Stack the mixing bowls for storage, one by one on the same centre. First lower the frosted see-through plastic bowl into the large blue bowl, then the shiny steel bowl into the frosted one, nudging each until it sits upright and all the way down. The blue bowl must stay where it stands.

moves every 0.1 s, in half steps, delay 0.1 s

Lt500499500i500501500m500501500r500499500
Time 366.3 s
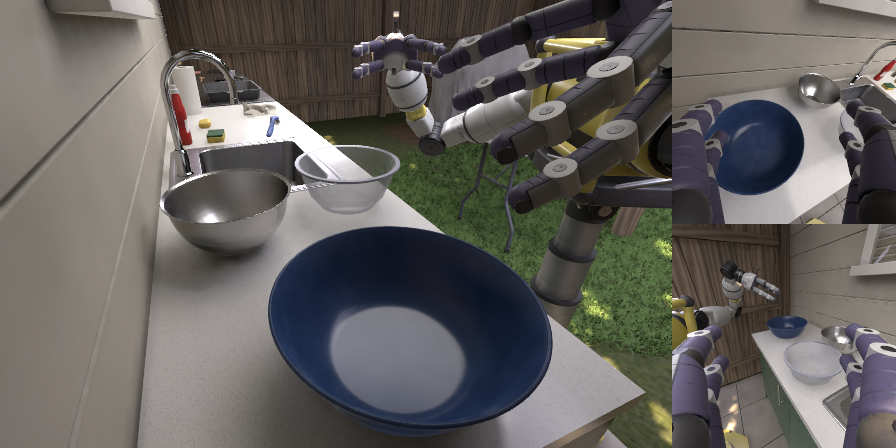C530 R541527517491507401400502509202t529383735i529616735m471616735r471384735e606618635 L540523345414550511503483599201t529617735i529383734m471383734r471617734e645564258

L500502506501498498500t500488500i500512500m500512500r500488500
L500504517503496497500i500512500m500512500r500488500
L499510540507490492500t500490500i500511500m500511500r500489500
L499516562513484488500t500494500i500511500m500511500r500489500
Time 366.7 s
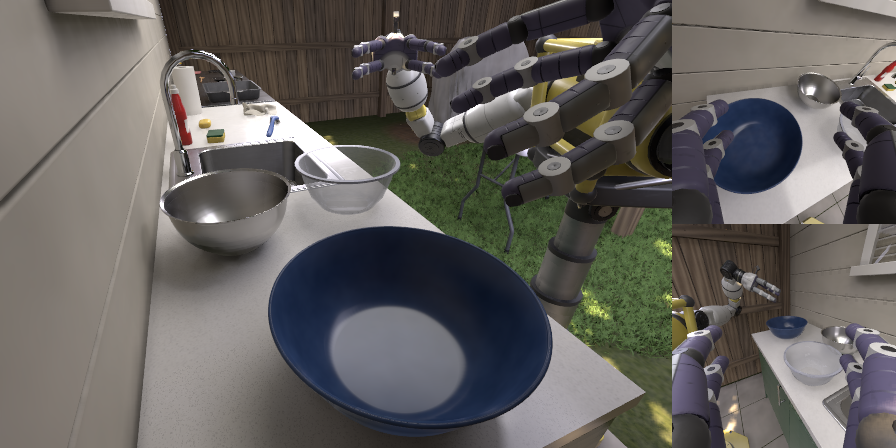C530 R541527517491507401400502509202t529383735i529616735m471616735r471384735e606618635 L540524348415551511501481598185t529605735i529395735m471395735r471605735e645561257

L498520579515480484500t500495500i500511500m500511500r500489500
L498522584516480483500t500494500i500511500m500511500r500489500
L499522582516480481500t500493500i500511500m500511500r500489500
L498522579518482483500t500492500i500511500m500511500r500489500
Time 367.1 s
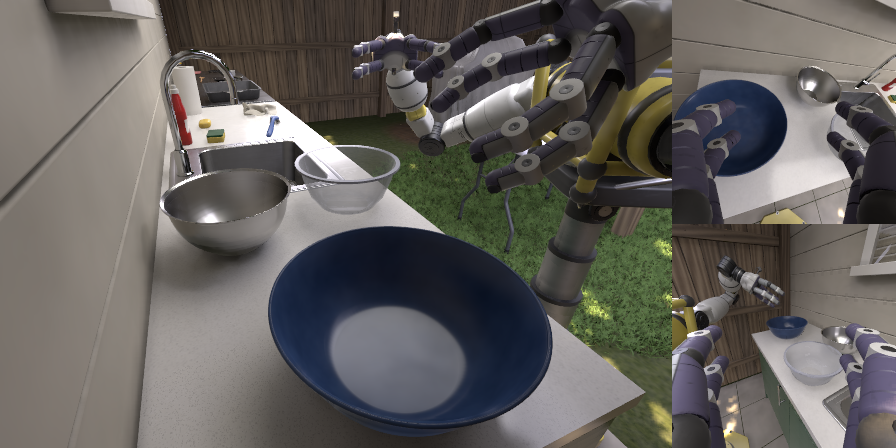C530 R541527517491507401400502509202t529383735i529616735m471616735r471384735e606618635 L539529363420559503482471594163t529597735i529408735m471408735r471592735e645531259

L497524581518482483500t500492500i500511500m500511500r500489500e477362545
L497526581518484482500t500492500i500511500m500511500r500489500e468374556
L496526585520482482500t500491500i500512500m500512500r500489500e465380564
L497528592521480480500t500491500i500512500m500512500r500488500e461380575
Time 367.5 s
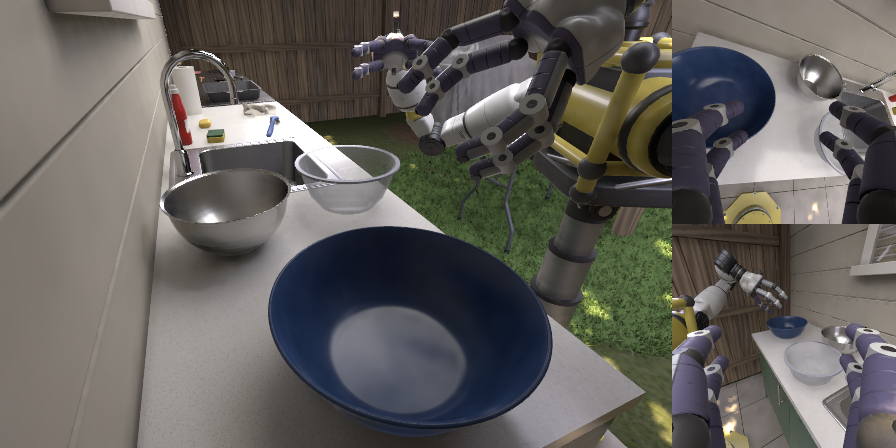C530 R540527517491507401400502509202t529383735i529616735m471616735r471384735e606617635 L539534380427569498463464586139t529587735i529422735m471422735r471578735e640497269

L496530595521480480500t500491500i500512500m500512500r500488500e453392583
L494532595523480481500t500491500i500512500m500512500r500488500e449410583
L496534595524478479500t500490500i500512500m500512500r500488500e446422584
L498534596524478479500t500490500i500512500m500512500r500488500e445434583
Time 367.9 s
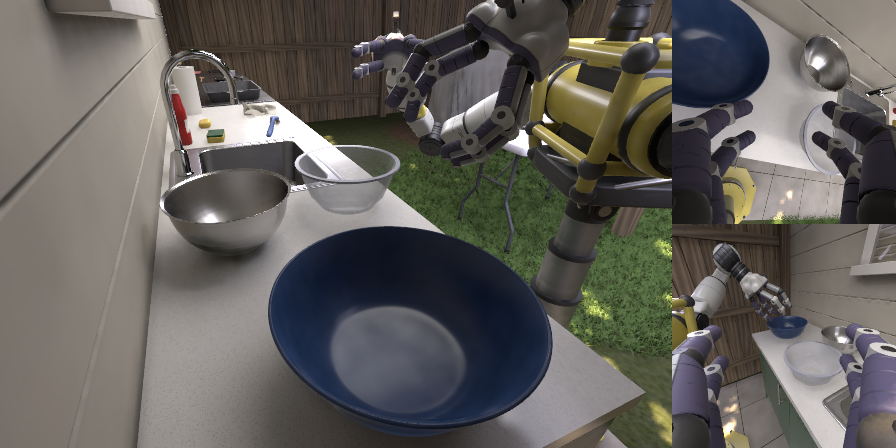C530 R541527517491507401400502509202t529383735i529616735m471616735r471384735e606618635 L539542399438578496443459571112t529575735i529437735m471437735r471563735e631472288

L496534595523480481500t500489500i500512500m500512500r500488500e445450577
L494536595525478480500t500489500i500512500m500512500r500488500e443460576
L494538595525478480500t500488500i500512500m500512500r500488500e443470572
L496540595525478480500t500488500i500512500m500512500r500487500e439480570
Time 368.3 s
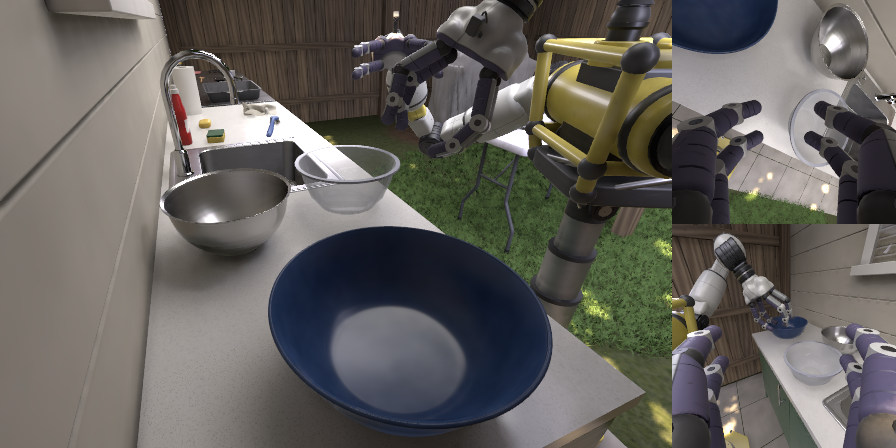C530 R541527517491507401400502509202t529383735i529616735m471616735r471384735e606617635 L539549419451587498425459552083t529560735i529452735m471452735r471549735e619457309

L496540595523478481500t500488500i500513500m500513500r500487500e441486566
L495540591523478481500t500487500i500511500m500511500r500489500e429508553
L495538587523480481500t500487500i500506500m500506500r500494500e417532535
L495532565521484487500t500487500i500503500m500503500r500497500e425540515
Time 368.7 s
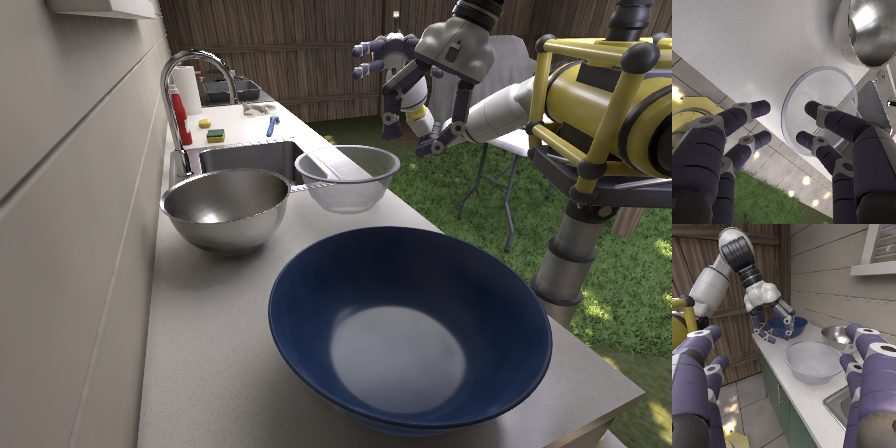C530 R541527517491507401400502509202t529383735i529616735m471616735r471384735e606617635 L539558438463593502412464532052t529544735i529466735m471466735r471534735e606453325

L498520542515490491500t500497499i500505499m500505499r500495499e444538501
L499508523510496496500t500492497i500515495m500515495r500485495e467530491
Lt500496499i500504499m500504499r500496499e486520486
Lt500490498i500508497m500508497r500492497
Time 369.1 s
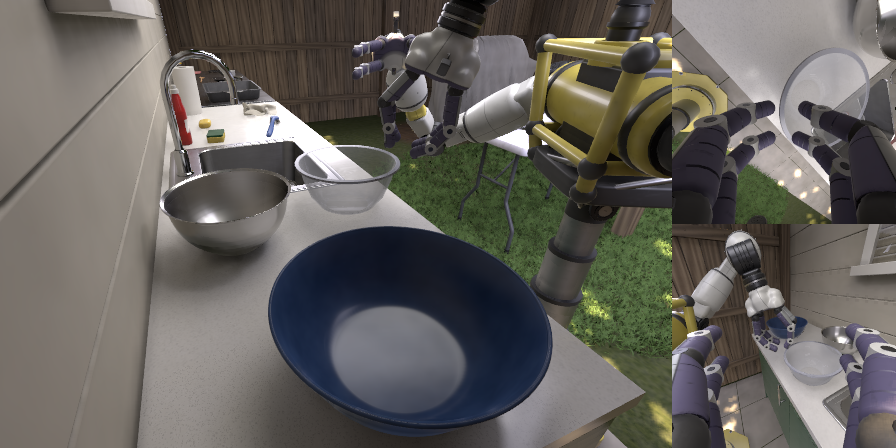C530 R540527517491507401400502509202t529383735i529616735m471616735r471384735e606617635 L538562447468595506408468523031t529533733i529476732m471476732r471524732e593459329

Lt500500502i500491503m500491503r500509503
L502500501
L499506502
L495514502t500501500
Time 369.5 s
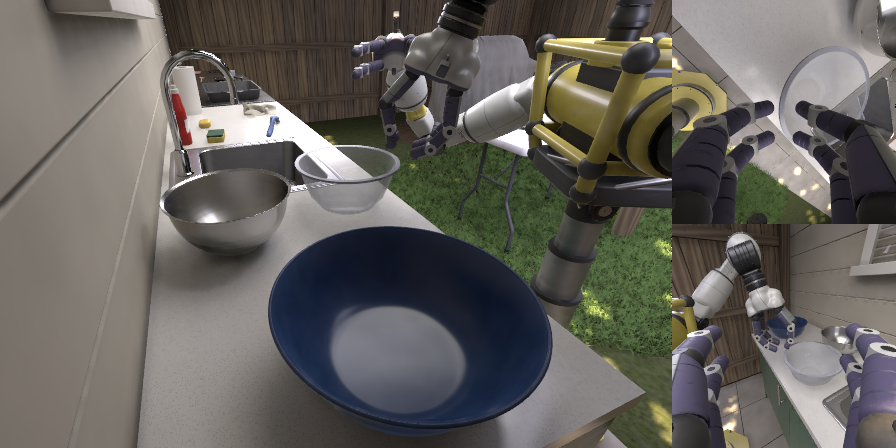C530 R540527517491507401400502509202t529383735i529616735m471616735r471384735e606618635 L538562447468595508408467523036t529531735i529470734m471470734r471530734e593460328

L490530503r500501500e478516502
L484548502e465528501
L480558501e461534501
L480558502t500499500i500502500m500502500r500498500e462536502
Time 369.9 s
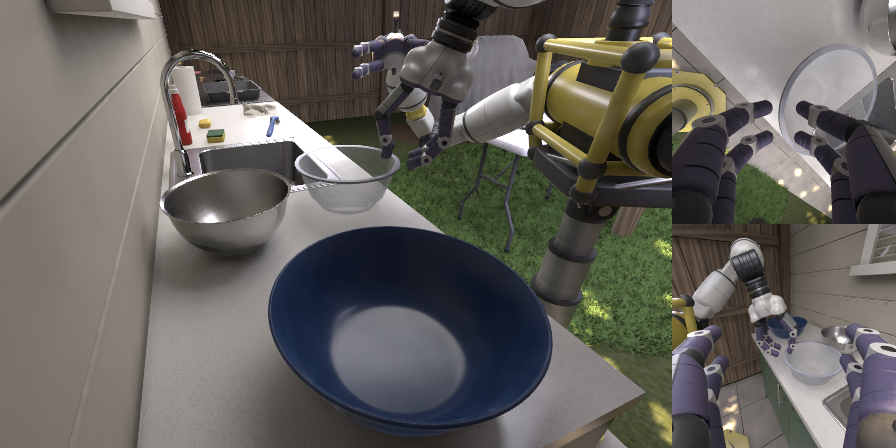C530 R540527517491507401400502509202t529383735i529616735m471616735r471384735e606617635 L536570447469595507408468523038t529532734i529468735m471468735r471532735e589463329

L486546503t500495500i500505500m500505500r500495500e470530501
L490534503i500505500m500505500r500495500e478522500
L495516502t500495500i500505500m500505500r500495500e490510498
Li500504499m500504499r500496499e496504498
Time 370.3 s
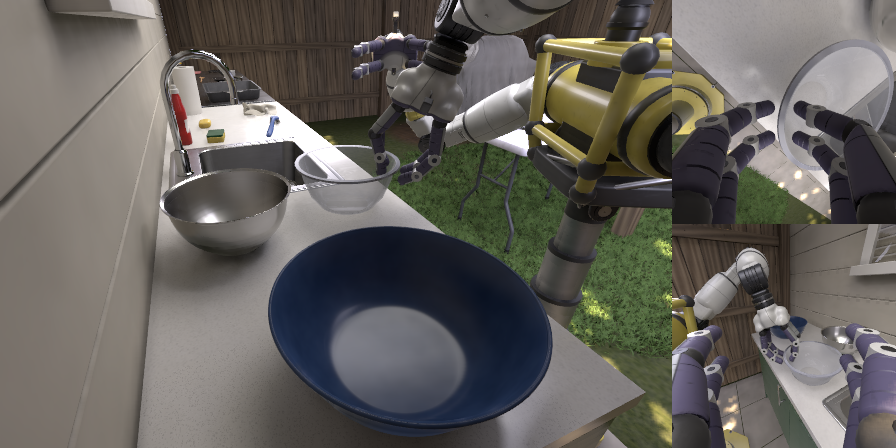C530 R540527517491507401400502509202t529383735i529616735m471616735r471384735e606618635 L533579448469595508408468523029t529527734i529473735m471473735r471527735e582469329

Lt500492498i500513496m500513496r500487496
L501500498t500497499i500506498m500506498r500494498
Lt500493498i500510497m500510497r500490497
Lt500503501i500494502m500494502r500506502
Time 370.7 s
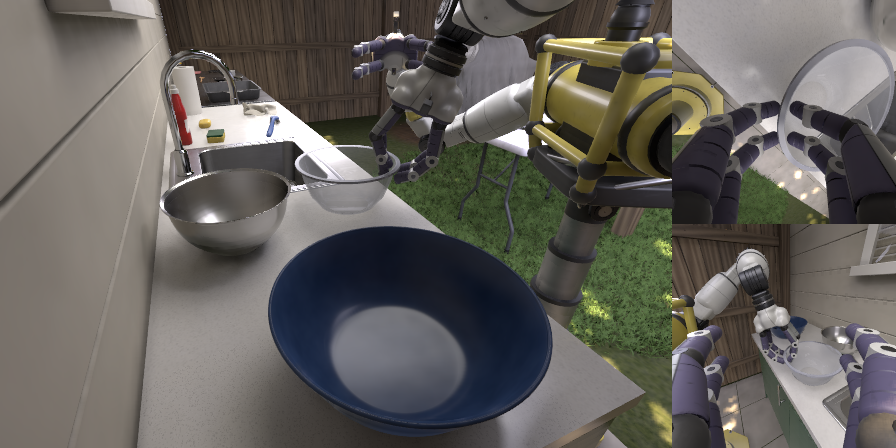C530 R541527517491507401400502509202t529383735i529616735m471616735r471384735e606618635 L533579448468595508408467523013t529521733i529482732m471482732r471518732e581470329

Lt500499502i500499503m500499503r500501503
Lt500499502i500499503m500499503r500501503
Lt500496501i500503501m500503501r500497501
Lt500494500i500505500m500505500r500494500
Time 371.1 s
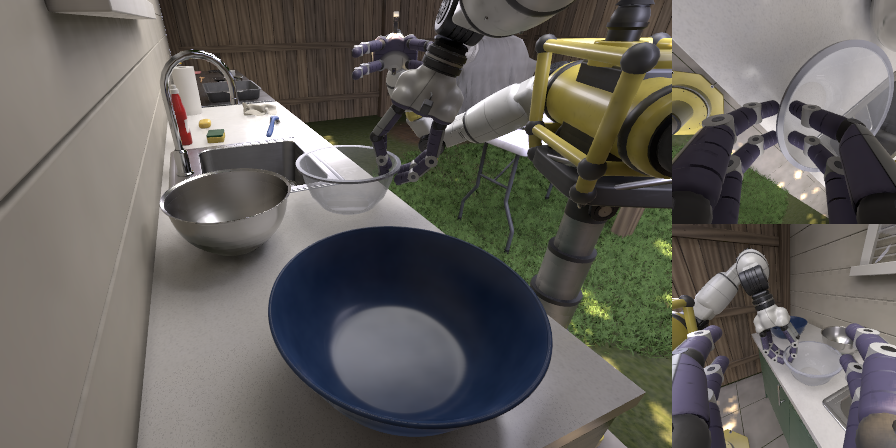C530 R541527517491507401400502509202t529383735i529616735m471616735r471384735e606618635 L533579448468595508408467523012t529519735i529481735m471481735r471519735e582470329

Lt500494500i500506500m500506500r500494500
Lt500494500r500494500
Lt500494500i500506500m500506500r500494500
Lt500495498i500507497m500507497r500493497
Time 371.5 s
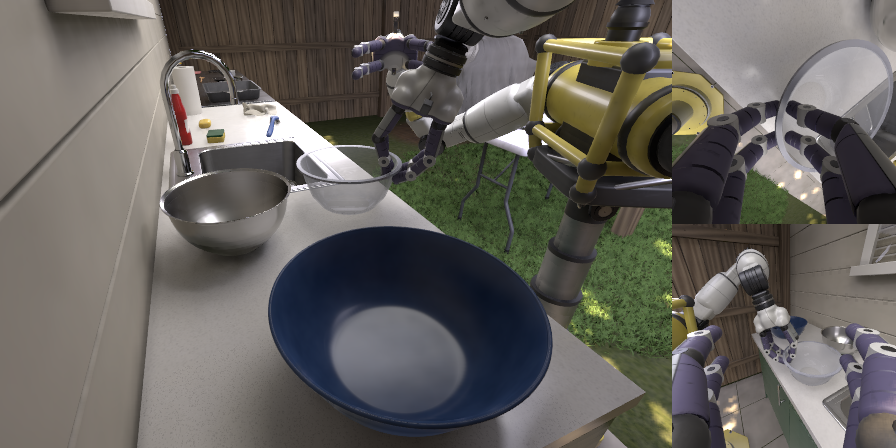C530 R541527517491507401400502509202t529383735i529616735m471616735r471384735e606618635 L533579448468595508408467523001t529513735i529486735m471486735r471513735e582470329

Lt500487493i500520490m500519490r500481490
Lt500480488i500531483m500530483r500470483
L500498500t500478489i500532483m500532483r500468483
L500490500m500531484r500469484e496508494
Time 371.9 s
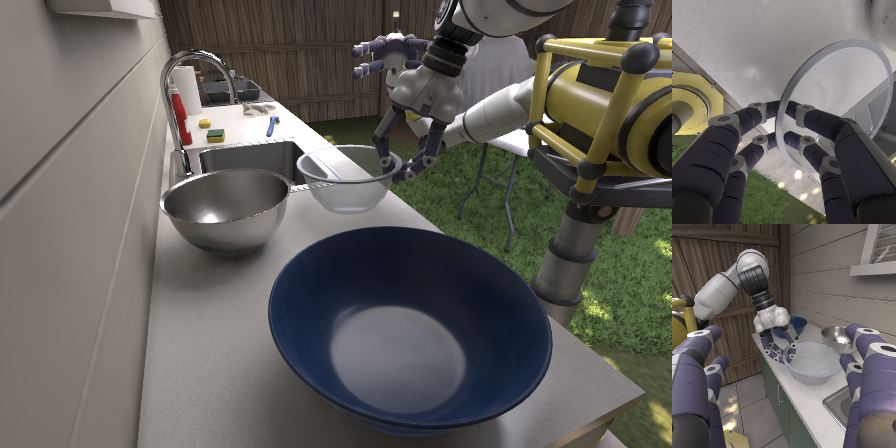C530 R541527517491507401400502509202t529383735i529616735m471616735r471384735e606618635 L533579448469595508408468523000t529511734i529489734m471489734r471511734e581470329

L500478500e491516490
L499458502e493518486
L498438499e505502489
L498418499e518486492
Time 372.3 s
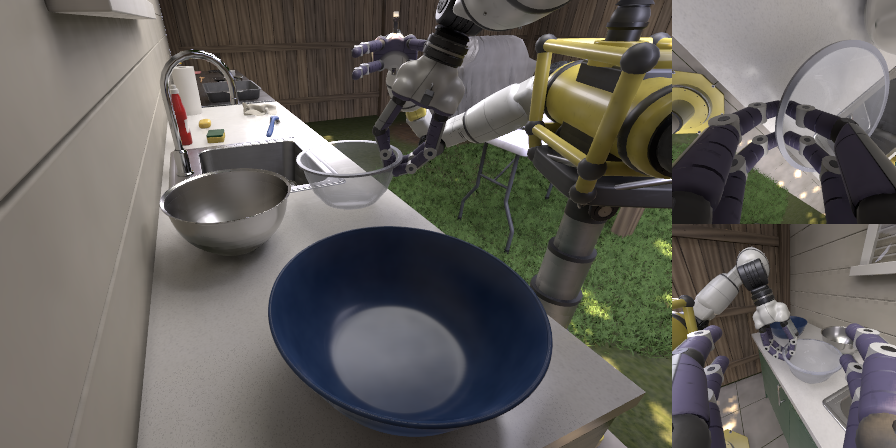C530 R540527517491507401400502509202t529383735i529616735m471616735r471384735e606618635 L533573448469595508408468523000t529511734i529489734m471489734r471511734e580472327

L500406500e527474498
L501400498e529474497
L499402491e528476494
L501420481e527484487
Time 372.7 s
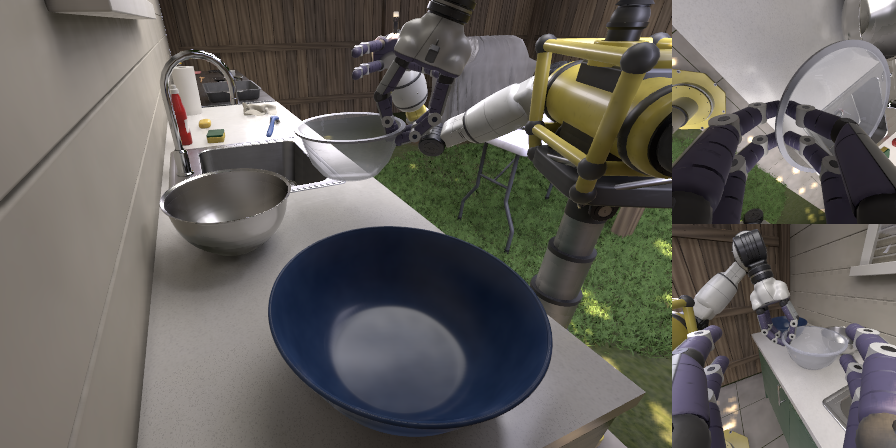C530 R540527517491507401400502509202t529383735i529616735m471616735r471384735e606618635 L533553447469595508408468523000t529511734i529489734m471489734r471511734e585469326

L502442475e525490482
L502464475
L501482481
L502494490
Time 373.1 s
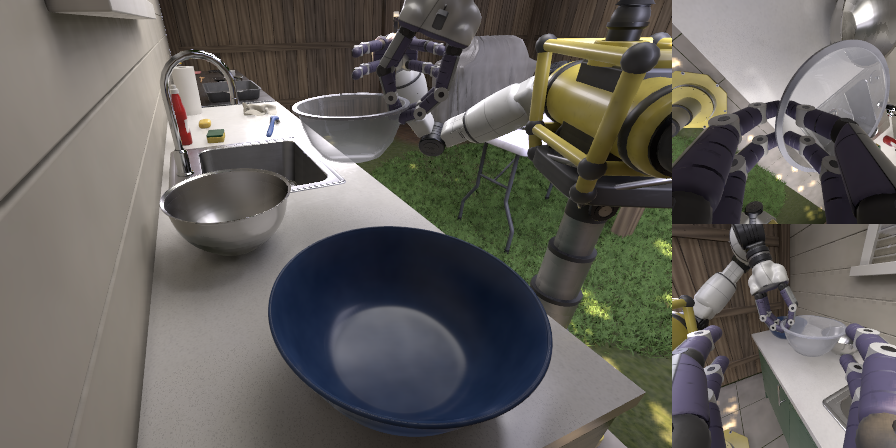C530 R541526517491507401400502509202t529383735i529616735m471616735r471384735e606618635 L533542442469595508408468523000t529511734i529489734m471489734r471511734e590467322

hold
L500500500
hold
L501500498
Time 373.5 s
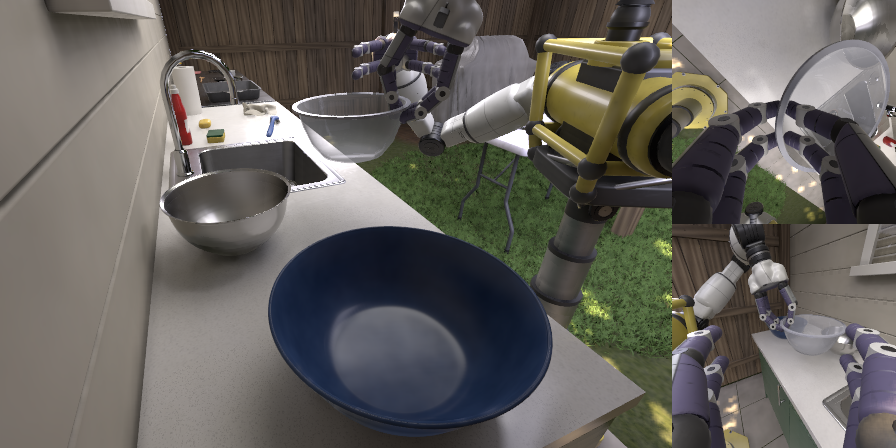C530 R541527517491507401400502509202t529383735i529616735m471616735r471384735e606618635 L533542442469595508408468523000t529511734i529489734m471489734r471511734e591467321

L502498486499498502500
L504498469501494503500
L507498440501488503500e525516454
L509498413501484503500e535524436
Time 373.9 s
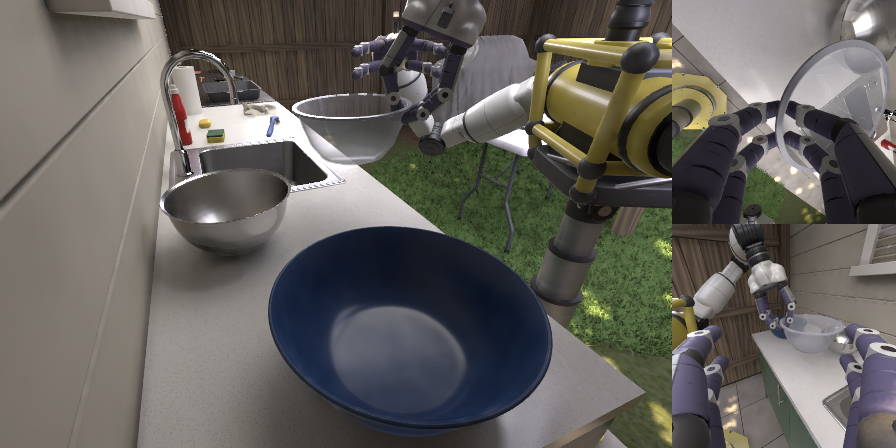C530 R541527517491507401400502509202t529383735i529616735m471616735r471384735e606618635 L534542437468594507408467521000t529511734i529489734m471489734r471511734e592467319

L510500396500480500500e543530427
L511500388500478500500e549530427
L511500388498478499500e550534430
L511498388497478501500e549536433
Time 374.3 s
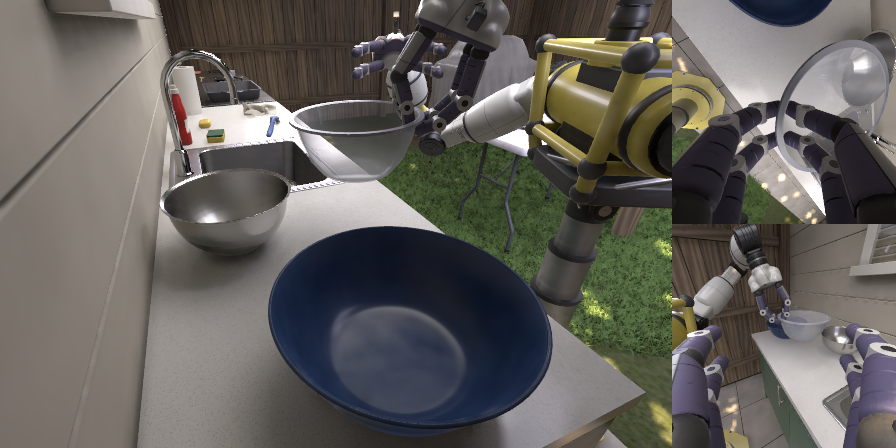C530 R540527517491507401400502510202t529383735i529616735m471616735r471384735e606618635 L536542415467594504406466507000t529511734i529489734m471489734r471511734e601473303

L513500389496478500500e547538437
L513500384496476500500e548542440
L511500388496476498500e546544445
L510500385496476498500e545548447
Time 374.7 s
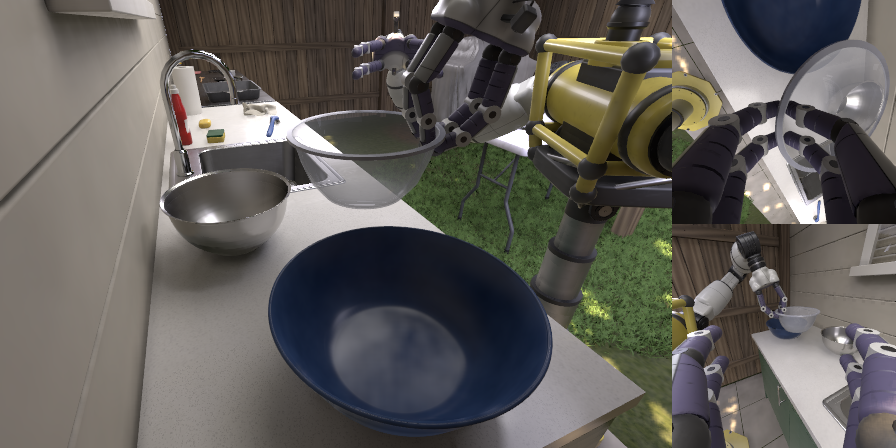C530 R541527517491507401400502509202t529383735i529616735m471616735r471384735e606618635 L539542392466594499406466492000t529511734i529489734m471489734r471511734e612483288

L513502384496476500500e545550449
L512506386496474500500e544554451
L510516390496474500500e536558459
L506528395494472500500
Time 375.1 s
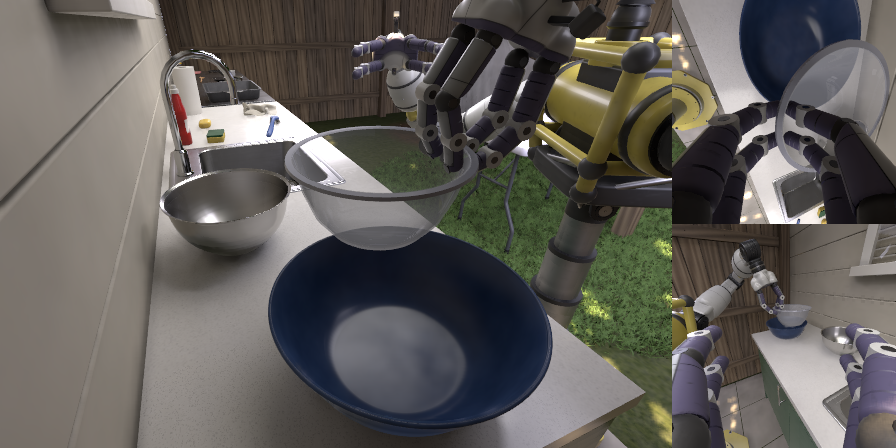C530 R541526517491507401400502509202t529383735i529616735m471616735r471384735e606618635 L541543368467594494409467477000t529511734i529489734m471489734r471511734e622497275

L506540405494474498500
L504546422496482494500
L501556440499490491500
L498564452500496489500
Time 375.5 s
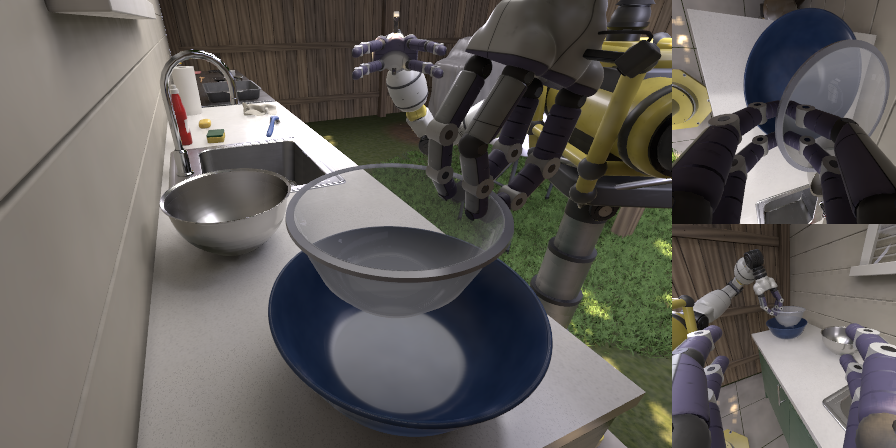C530 R541527517491507401400502509202t529383735i529616735m471616735r471384735e606618635 L542552349471595489412469463000t529511734i529489734m471489734r471511734e629510267

L496568466500498489500
L495566476499498491500e496534494
L495554487499500493500e493524497
L498538495500500496500
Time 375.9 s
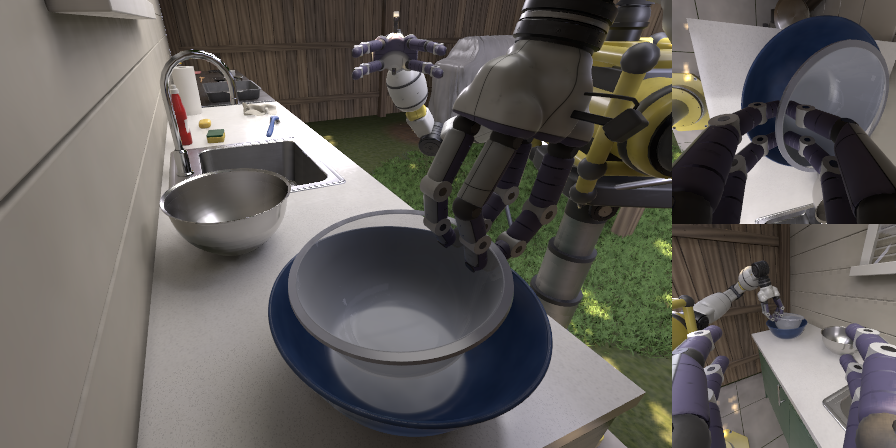C530 R541527517491507401400502509202t529383735i529616735m471616735r471384735e606618635 L542566342479597491410477462000t529511734i529489734m471489734r471511734e631520264

L500514500
hold
hold
hold
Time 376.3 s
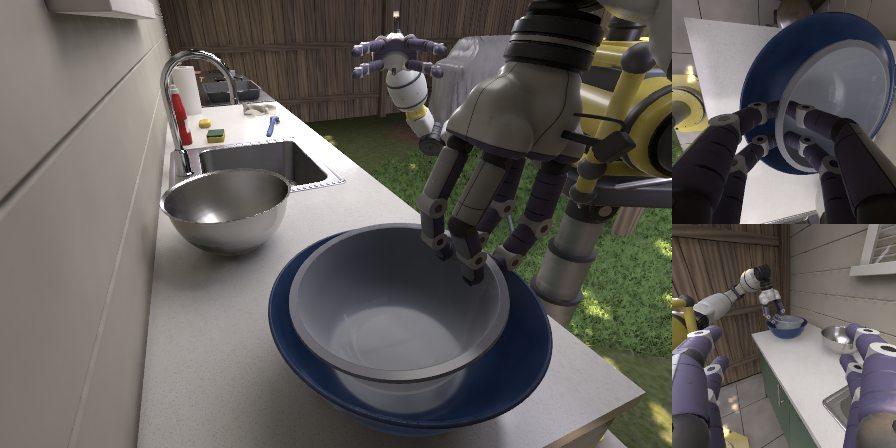C530 R540527517491507401400502509202t529383735i529616735m471616735r471384735e606618635 L542569342480598491410479462000t529511734i529489734m471489734r471511734e631522263

L500506500
L498514499
L498520499
L498518499500500500500t500484492i500524488m500523489r500477489
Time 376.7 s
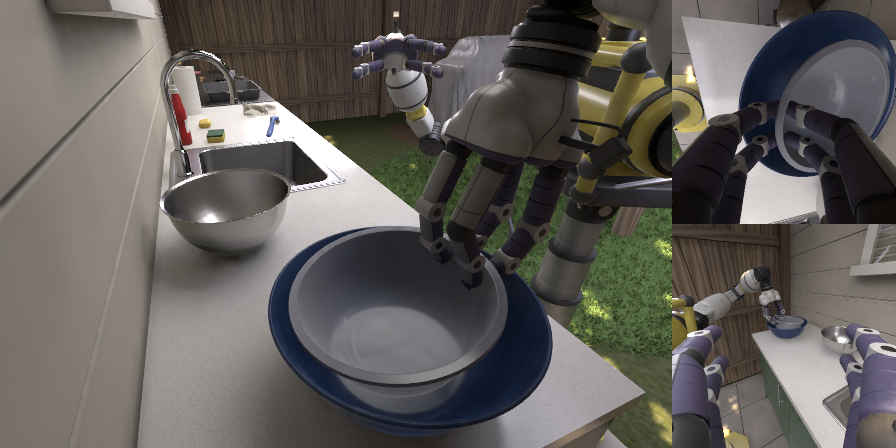C530 R541527517491507401400502509202t529383735i529616735m471616735r471384735e606618635 L541571342480598491410478462000t529511734i529489734m471489734r471511734e631523263

L500510500t500494498i500508497m500508497r500492497
Lt500501500i500499500m500499500r500501500
Lt500503500i500497500m500497500r500503500
L500500500t500505500i500496500m500496500r500504500
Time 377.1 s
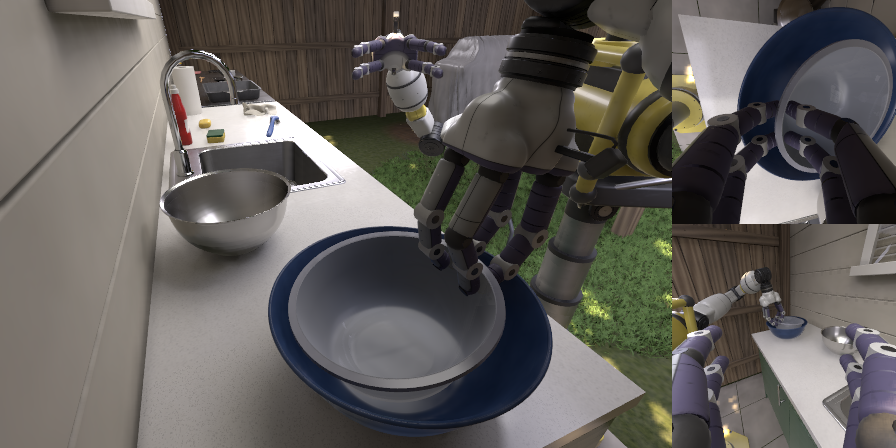C530 R541527517491507401400502509202t529383735i529616735m471616735r471384735e606618635 L541573342481598491410479462000t529513735i529487734m471487734r471513734e631524263

Lt500509500i500491500m500491500r500509500
hold
Lt500504500i500495500r500505500
Lt500505500i500495500m500494500r500506500
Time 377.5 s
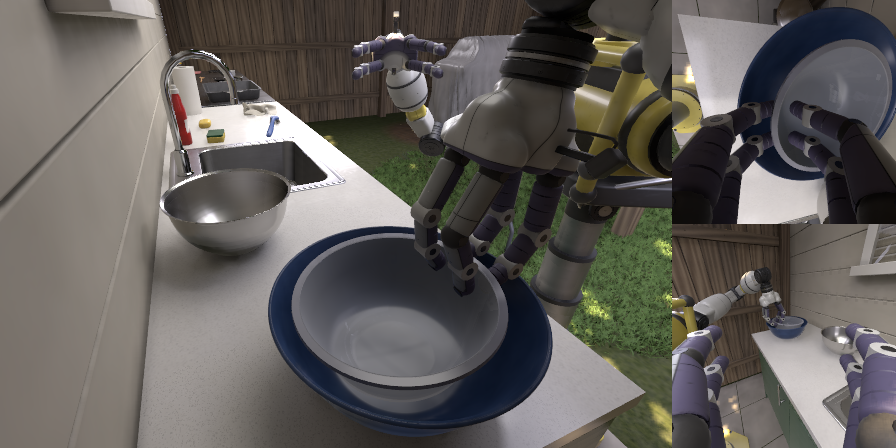C530 R541527517491507401400502509202t529383735i529616735m471616735r471384735e606618635 L541573342480598491410478462018t529522734i529478734m471478734r471521734e631524263

L502498501t500507500i500493500m500493500r500507500
L504494502t500506500i500494500
L506488502t500510500i500490500m500490500r500511500
L506484502t500506500i500494500m500494500r500506500
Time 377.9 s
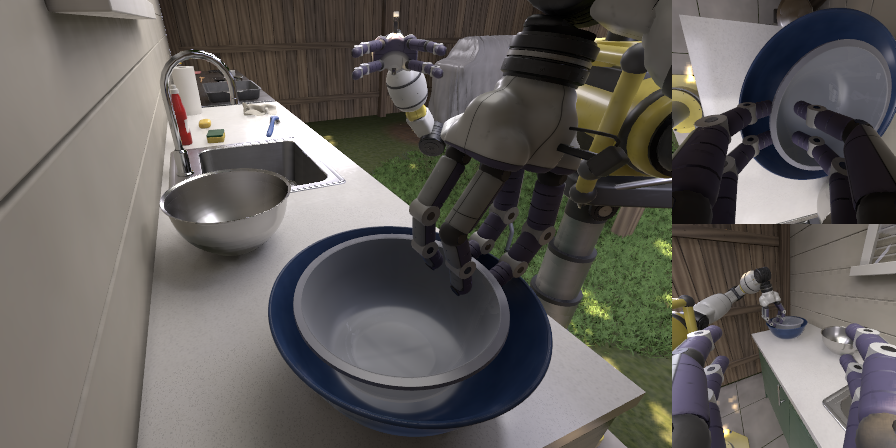C530 R541527517491507401400502509202t529383735i529616735m471616735r471384735e606618635 L542572342480598491410478462031t529529734i529471734m471471734r471528734e631524263

L507476503t500507500i500492500m500492500r500508500
L511468505t500504500
L513460505
L515456506
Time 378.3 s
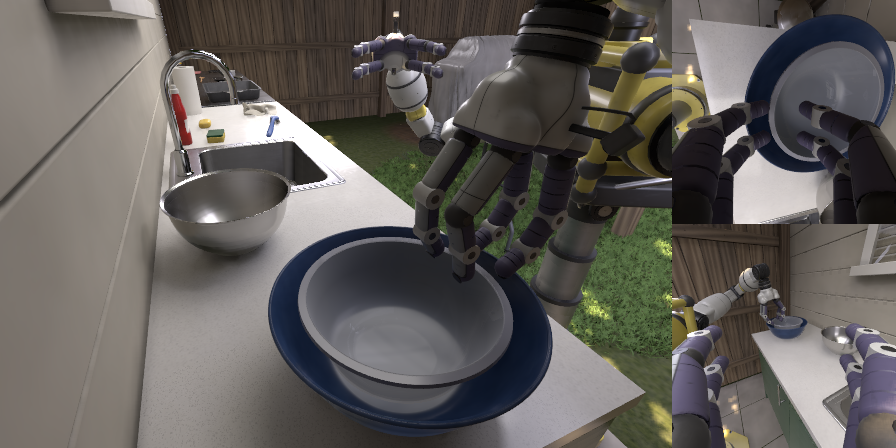C530 R541527517491507401400502509202t529383735i529616735m471616735r471384735e606618635 L544567343480598491410478462048t529537734i529463734m471463734r471537734e631522263

L512456507
L510464506
L506480502
L502494501
